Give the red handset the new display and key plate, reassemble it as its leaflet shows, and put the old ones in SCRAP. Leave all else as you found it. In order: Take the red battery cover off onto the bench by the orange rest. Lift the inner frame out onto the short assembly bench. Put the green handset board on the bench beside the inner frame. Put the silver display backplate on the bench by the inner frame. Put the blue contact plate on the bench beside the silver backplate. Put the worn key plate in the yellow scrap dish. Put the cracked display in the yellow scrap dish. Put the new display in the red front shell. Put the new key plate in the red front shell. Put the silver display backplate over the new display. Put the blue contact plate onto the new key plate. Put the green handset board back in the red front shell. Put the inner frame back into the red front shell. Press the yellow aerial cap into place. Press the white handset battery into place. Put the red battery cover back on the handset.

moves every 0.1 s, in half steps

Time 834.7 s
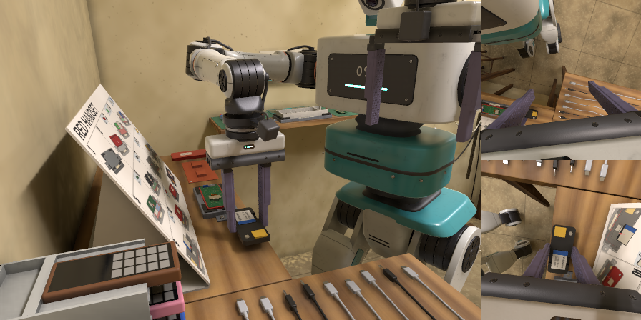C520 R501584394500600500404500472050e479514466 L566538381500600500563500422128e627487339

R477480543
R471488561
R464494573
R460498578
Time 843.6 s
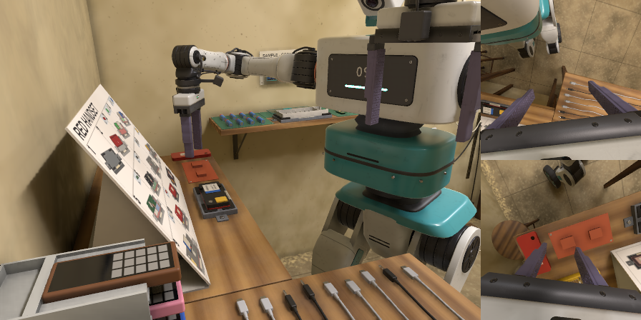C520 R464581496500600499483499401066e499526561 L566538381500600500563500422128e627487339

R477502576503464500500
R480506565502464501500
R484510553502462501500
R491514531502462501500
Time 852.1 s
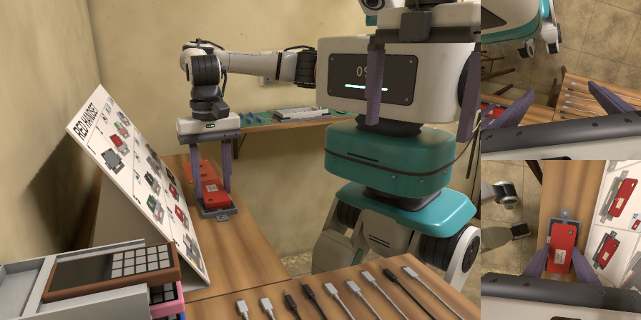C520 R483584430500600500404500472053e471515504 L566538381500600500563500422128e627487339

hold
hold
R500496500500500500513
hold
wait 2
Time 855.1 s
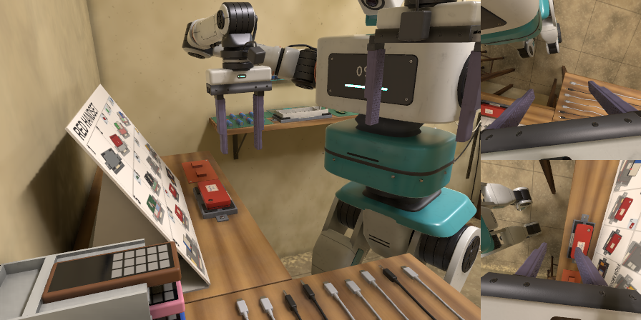C520 R500561435500600500404500472066e473503504 L566538381500600500563500422128e627487339

done
